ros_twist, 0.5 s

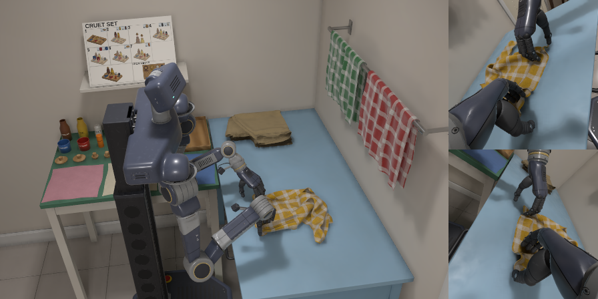R 374 -59 802, 0 0 -100, 25 97 0, 55, tips 15 12 124, 21 82 126, 4 82 125, -13 82 121, -28 84 109. L 351 125 802, 0 0 -100, -78 62 0, 56, tips 15 -11 124, 20 -82 125, 4 -82 125, -13 -82 122, -28 -84 110. Base. Camera 189 -1400 2117, 3 82 -57, 100 -7 -4

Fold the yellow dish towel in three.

right_twist: {linear: {x: 0.002, y: -0.029, z: 0.077}, angular: {x: 0.00, y: 0.00, z: -0.16}}
right_gripper: {position: 0.055}
right_thumb: {thumb_x: 0.000, thumb_y: 0.000, thumb_z: 0.000}
right_index: {index_x: 0.000, index_y: 0.000, index_z: 0.000}
right_middle: {middle_x: 0.000, middle_y: 0.000, middle_z: 0.000}
right_ring: {ring_x: 0.000, ring_y: 0.000, ring_z: 0.000}
right_little: {little_x: 0.000, little_y: 0.000, little_z: 0.000}
left_twist: {linear: {x: -0.018, y: 0.022, z: 0.077}, angular: {x: 0.00, y: 0.01, z: 0.10}}
left_gripper: {position: 0.056}
left_thumb: {thumb_x: 0.000, thumb_y: 0.000, thumb_z: 0.000}
left_index: {index_x: 0.000, index_y: 0.000, index_z: 0.000}
left_middle: {middle_x: 0.000, middle_y: 0.000, middle_z: 0.000}
left_ring: {ring_x: 0.000, ring_y: 0.000, ring_z: 0.000}
left_little: {little_x: 0.000, little_y: 0.000, little_z: 0.000}
cmd_vel: {linear: {x: 0.000, y: 0.000}, angular: {z: 0.000}}
